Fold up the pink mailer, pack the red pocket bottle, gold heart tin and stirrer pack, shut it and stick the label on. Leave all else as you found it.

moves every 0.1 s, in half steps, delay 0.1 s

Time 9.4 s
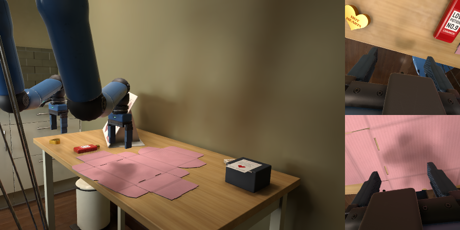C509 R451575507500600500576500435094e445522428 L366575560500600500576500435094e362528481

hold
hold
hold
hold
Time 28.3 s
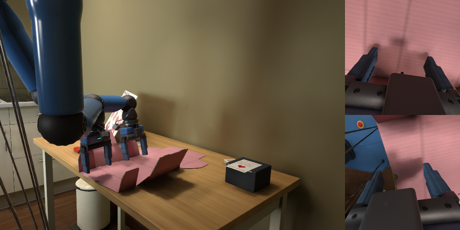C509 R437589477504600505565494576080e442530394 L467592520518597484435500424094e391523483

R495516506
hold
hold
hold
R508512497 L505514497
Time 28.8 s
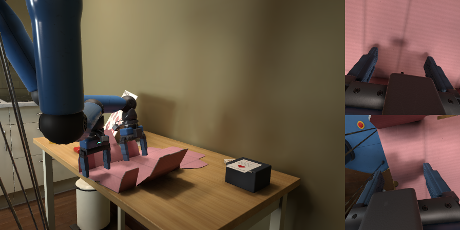C509 R436593478504600505565494576080e442530396 L466592520519597485435500424094e391522483

R512524496 L509530492
R510524498 L507536493
R507516503 L503534498
R514508517 L497532495
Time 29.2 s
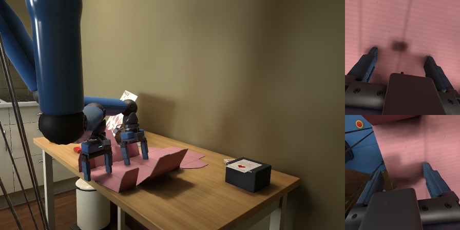C509 R438596478504600504565494576080e442530396 L467596519518597485436500424094e393522483

R525504529498500501500 L493532490
R523498526 L492532489
R513490515
R511474512
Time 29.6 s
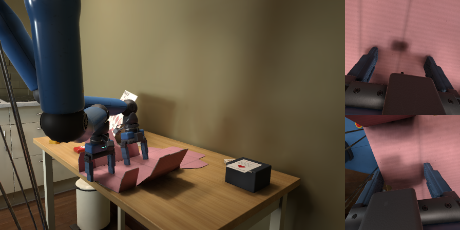C509 R440597480503600503565495576082e442530399 L467596519518597485436500424094e393521483

R511458512
R518448522
R521456527
R501490504
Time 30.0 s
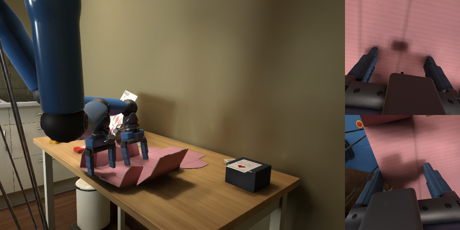C509 R441591481503600503565496576082e442530400 L467596519518597485436500423093e393522483

R478530476
R475548471
R491542487
R511524512
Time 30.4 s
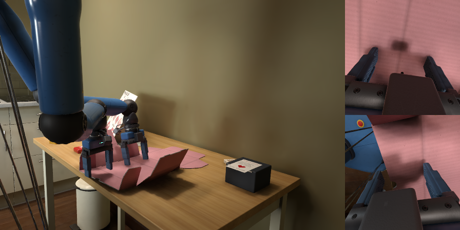C509 R438593478503600504565495576080e442530396 L467596519518597485436500424093e393522483

R525504529502500499500
R522484524511500495500
R511470512521500492490
R508458509533502494500
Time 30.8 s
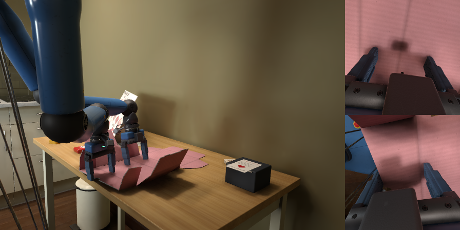C509 R440596480505600507565492576081e442530397 L467596519518597485436500424093e393522483

R509454506535502498479
R510456508527502503500
R515460514516500509500 L493530490
R523468526508500509500 L494528492
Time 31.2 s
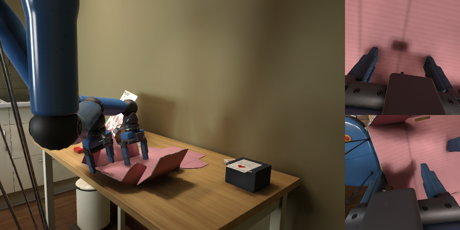C509 R441587481506596528565475571063e443530385 L467596519518597485436500424093e393522483

R525478529502500510460 L497524495
R520492525490496514460 L501520497
R514510520481492518460 L502516499
R509518513477494519468
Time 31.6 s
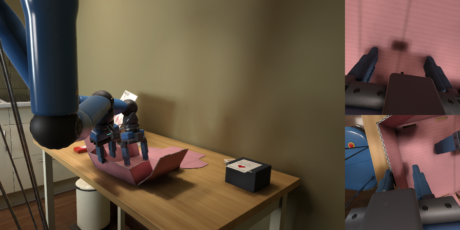C509 R444582485497596528566480572032e443530389 L467596519518597485436500424093e393522483

R506518508477496519500
R503512505486498512500
L502514499
L502502499
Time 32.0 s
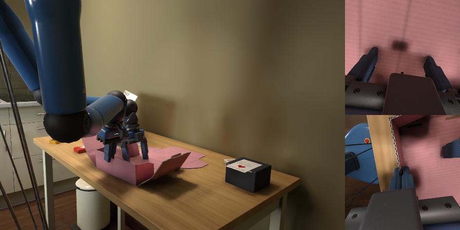C509 R445583486485598515565499576004e444530399 L467596519518597485436500424093e393521483

L502486503
R501512502497500502500 L503466525499502503500
L501454550500502507500
L488462564502500510500
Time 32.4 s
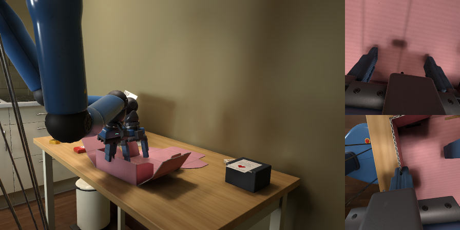C509 R446583487485598514565499576002e444530400 L468594519518597485435500424094e394521484

L475476569501500512500
L464486571501502512500
L460494565501500512500
L474500540
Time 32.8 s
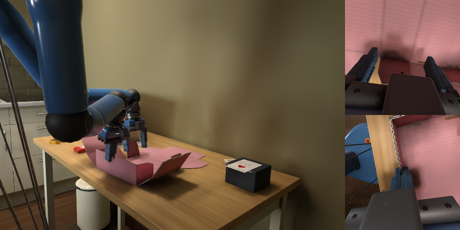C509 R446583487484598514565499576002e444530400 L463586535509599485435495424094e397517492

L493500515501500502500
hold
hold
hold
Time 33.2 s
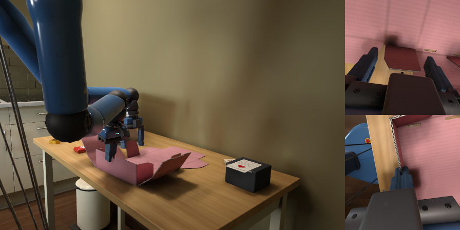C509 R446583487484598514565499576002e444530400 L459586540506599486435493424094e398516495

hold
L501504502
L502504503
hold
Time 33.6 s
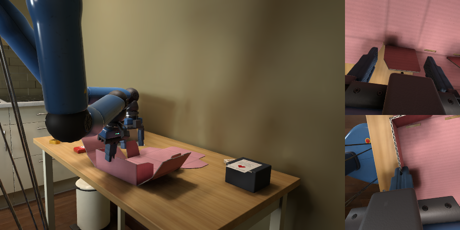C509 R446583487484598514565499576002e444530400 L459586540506599486435493424094e398516495

hold
hold
L493500493498500501500
L486496483497500502500
L484488480495500503500
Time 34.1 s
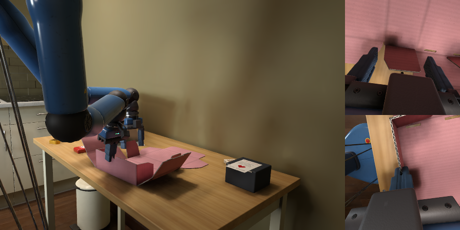C509 R446583487484598514565499576002e444530400 L459586539506599486435493424094e397516494

L487478485
L483474483495500503500
L481474479496502505500
L477478474
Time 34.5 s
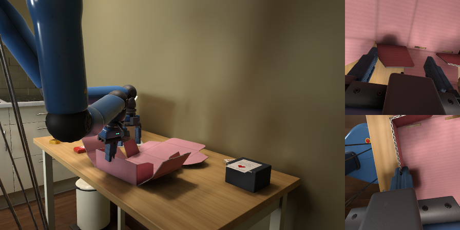C509 R446583487484598514565500576002e444530400 L456582536505599484435491424094e394519491

L474482469497500502500
R499512498 L472486466
L472490466497500502484
L476496468
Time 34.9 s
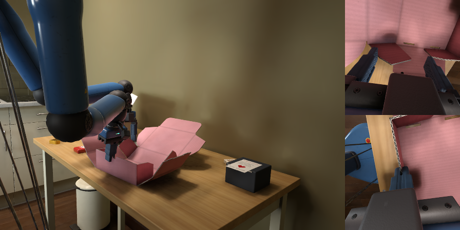C509 R446583487484598514565500576002e444530400 L451576530504599483435490425094e390522486

L481504472
L478510472497500502500
L474514467497500502500
L474522467498500501500
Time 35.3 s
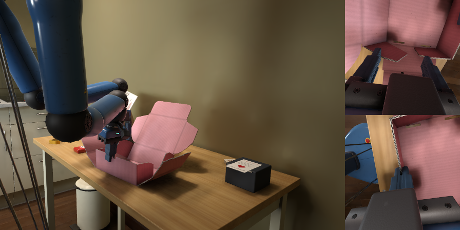C509 R446583487484598514565499576002e444530400 L447575524504599484435490425078e384525481

L477526470502500499500
L484528477507500493500
R500512500498500501538 L493528486510498490494
L500522490
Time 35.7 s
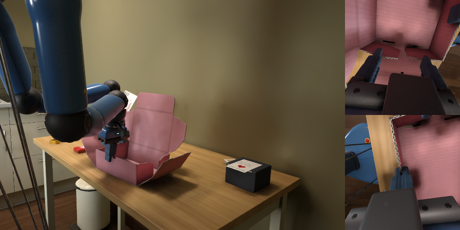C509 R446583487485598514565499576002e444530400 L442577518508599488435497424078e377528474

R500508500 L506518491500500500500
R500488500 L508516494
R503460498498502501500
R519426489507510495500
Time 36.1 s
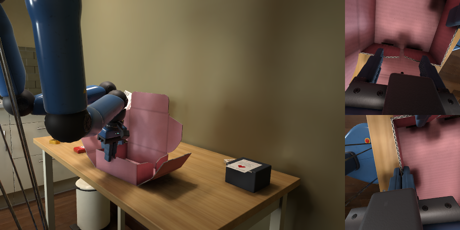C509 R446583487485598514565499576006e444530400 L442579516511599492435501424073e374529471

R542408476514520493500
R573426461516540499500
R601456452515558504519
R612474447514566510500
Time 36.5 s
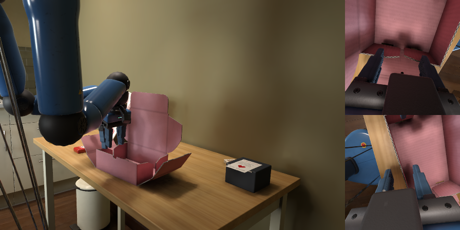C509 R454566482491596525576491564040e443530392 L443579516511599492435501424072e374529471

R613478446513566515500
R614480447510566518500
R614482447505568521500
R614488447501568526500
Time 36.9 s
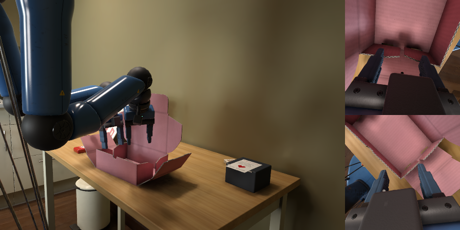C509 R475560471496593536597495525059e439530385 L443579516511599492435501424072e374529471

R616498446498568528500
R613520446493568529500
R610540448489566530500
R607552450483558529500
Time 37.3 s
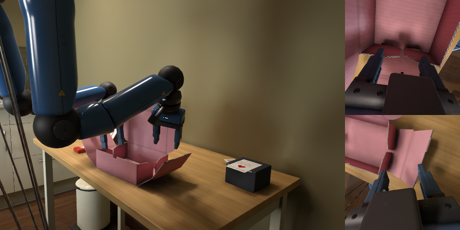C509 R503560457496592538594516469059e443530391 L443579516511599492435501424072e374529471

R598554456481548525500
R559536473487528514500
R523514491
hold
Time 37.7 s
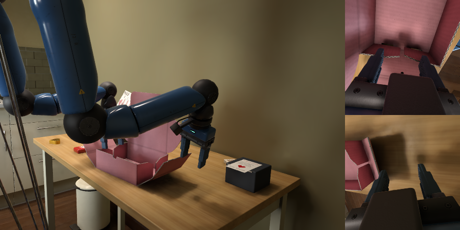C509 R521569448492595531574526438059e455529397 L443579516511599492435501424072e374529471

hold
R499502503498500501500
hold
R501518504495498503500
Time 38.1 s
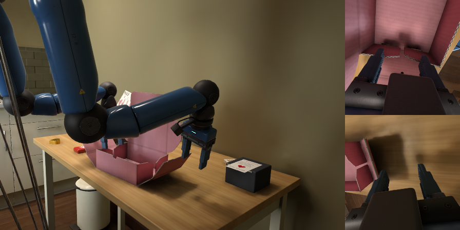C509 R521569448492595530574526438059e456529397 L443579516511599492435501424072e374529471

R499548506490496510500
R480550521490496510500
R451522546493498505500
R442496553
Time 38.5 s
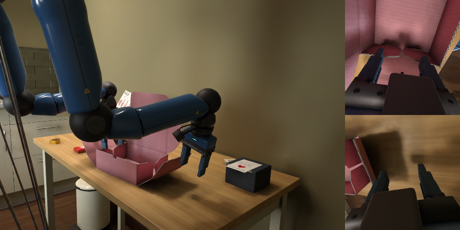C509 R520577450487596525574526438059e458529398 L443579516511599492435501424072e374529471

R457484540
R462478533
R452472543
R440476551501498502511
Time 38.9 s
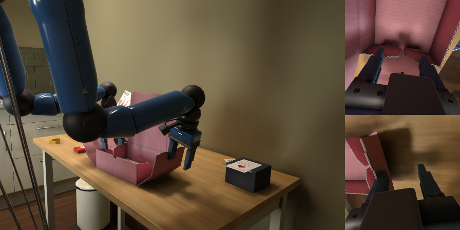C509 R510574458487596523574525437059e454529399 L443579516511599492435502424072e374529471

R437490556
R438500558500500500500
R435512557
R440526551
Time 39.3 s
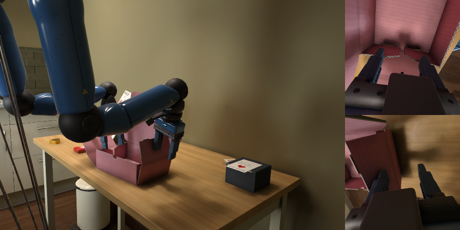C509 R496570470486596523574526438060e451530399 L443579515511599492435501424072e374529471

R454536542
R470542533501500494487
R488544525502504482500
R502546520504504471478
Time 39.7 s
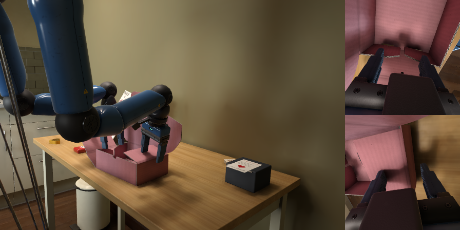C509 R486577479488597523574524438070e449530400 L443579516511599492435501424072e374529471

R510544518504504463500
R515544511501502460475
R522542507500502458500
R524540503501500460500
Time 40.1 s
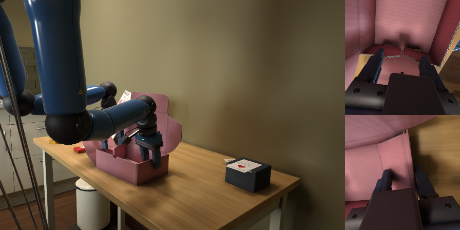C509 R487586483514596525577506436044e445530396 L443579516512599492435502424072e374529471

R523532501502498467500
R514520500501498477460
R509506499499500488460
R508502497497502495490
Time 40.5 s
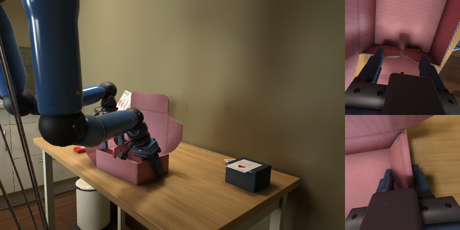C509 R490592483536589527576488437036e443530393 L443578516512599492435502424071e374529471

R506502498494502495490
R507498500497500495475
R504496499501500502500
R504496499503500505500
